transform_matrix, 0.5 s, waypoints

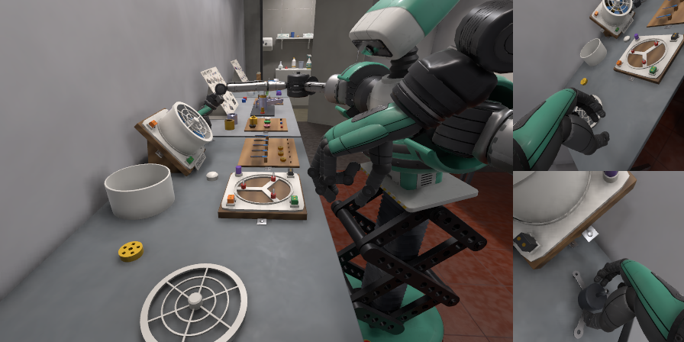R 657 -451 884, 2 2 -100, 99 17 2, 55, tips 15 12 124, 24 81 125, 6 82 126, -10 40 66, -22 39 60. L 366 357 1048, 0 -1 -100, -82 58 0, 24, tips 15 -27 124, 24 -67 125, 6 -66 125, -10 -41 66, -21 -39 60. Camera 523 656 1237, -9 -90 -43, -99 11 -1
right matrix: -0.170 0.985 0.015 0.657 0.985 0.170 0.015 -0.451 0.012 0.018 -1.000 0.884; gripper: 0.055; thumb: 0.015 0.012 0.124; index: 0.024 0.081 0.125; middle: 0.006 0.082 0.126; ring: -0.010 0.040 0.066; little: -0.022 0.039 0.060
left matrix: -0.579 -0.815 -0.004 0.366 -0.815 0.579 -0.008 0.357 0.009 -0.001 -1.000 1.048; gripper: 0.024; thumb: 0.015 -0.027 0.124; index: 0.024 -0.067 0.125; middle: 0.006 -0.066 0.125; ring: -0.010 -0.041 0.066; little: -0.021 -0.039 0.060

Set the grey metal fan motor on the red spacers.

right matrix: -0.170 0.985 0.015 0.657 0.985 0.169 0.015 -0.451 0.013 0.018 -1.000 0.884; gripper: 0.039; thumb: 0.015 0.020 0.124; index: 0.024 0.073 0.125; middle: 0.006 0.073 0.126; little: -0.021 0.039 0.059
left middle: 0.006 -0.067 0.125
